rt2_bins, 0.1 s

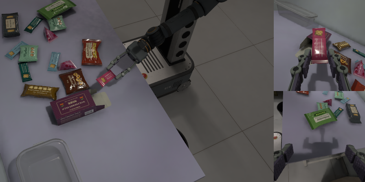R 498 -312 159, 27 74 -61, 96 -24 13, 106. L 512 409 95, 93 29 -21, 35 -87 35, 36. Camera 853 1053 1049, -33 -46 -83, -88 45 10

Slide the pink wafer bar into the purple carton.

0 128 128 128 128 128 128 0 129 131 127 133 136 117 174
